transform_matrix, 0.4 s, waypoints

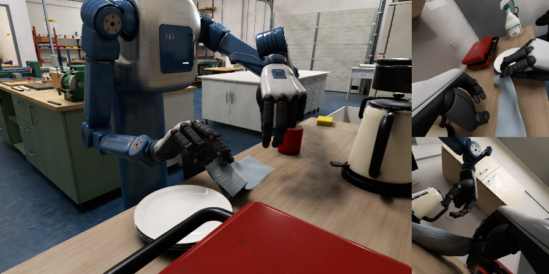R 645 -296 85, 95 -3 -31, 31 10 94, 0, tips 25 59 175, 35 77 178, 9 73 177, -14 61 79, -31 59 72. L 690 -153 123, 3 -4 -100, -66 75 -5, 32, tips 21 -40 176, 34 -93 178, 9 -93 178, -14 -57 94, -30 -56 84. Camera 989 -747 344, -62 71 -32, 75 66 0
right matrix: 0.000 0.312 0.950 0.645 0.994 0.104 -0.034 -0.296 -0.109 0.944 -0.310 0.085; gripper: 0.000; thumb: 0.025 0.059 0.175; index: 0.035 0.077 0.178; middle: 0.009 0.073 0.177; ring: -0.014 0.061 0.079; little: -0.031 0.059 0.072
left matrix: -0.753 -0.658 0.033 0.690 -0.659 0.752 -0.038 -0.153 0.001 -0.050 -0.999 0.123; gripper: 0.032; thumb: 0.021 -0.040 0.176; index: 0.034 -0.093 0.178; middle: 0.009 -0.093 0.178; ring: -0.014 -0.057 0.094; little: -0.030 -0.056 0.084

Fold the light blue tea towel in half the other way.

right matrix: 0.018 0.306 0.952 0.656 0.973 0.214 -0.087 -0.362 -0.231 0.928 -0.293 0.100; thumb: 0.025 0.085 0.163; index: 0.030 0.061 0.172; middle: 0.008 0.062 0.170; ring: -0.014 0.061 0.080
left matrix: -0.752 -0.658 0.033 0.690 -0.659 0.751 -0.037 -0.158 -0.001 -0.050 -0.999 0.123; gripper: 0.033; index: 0.034 -0.094 0.178; middle: 0.008 -0.093 0.179
